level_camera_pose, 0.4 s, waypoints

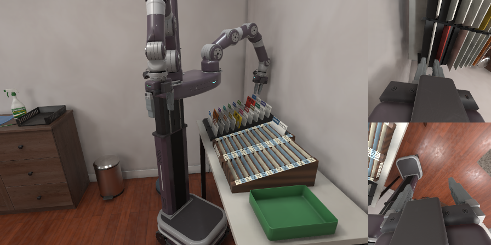R -104 277 836, 0 100 0, -64 0 -77, 94. L 520 434 1627, -18 98 -2, -98 -18 -6, 20. Base. Camera 671, -2 37 93, 100 5 0
R474569459500600500436500423094 L630608657482598498402482494020 B500500500

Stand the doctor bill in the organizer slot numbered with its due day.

L630610658482598499402482493020 B501500499
